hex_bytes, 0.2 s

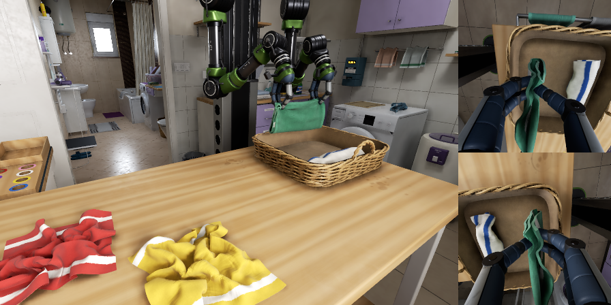R 204 163 939, -2 100 3, -49 -4 87, 3, tips 0 -9 145, 12 10 147, -12 10 146. L 394 162 1046, -2 100 3, 50 3 -87, 0, tips 0 7 144, 12 -10 146, -12 -10 146. Base. Camera 1263, 0 36 93, 100 0 0

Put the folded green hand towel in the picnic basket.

8058D18DD82D8057FAFFF80080080080080080080080080080272E8DD7CF80880FFFF800800800800800800800800800800800800
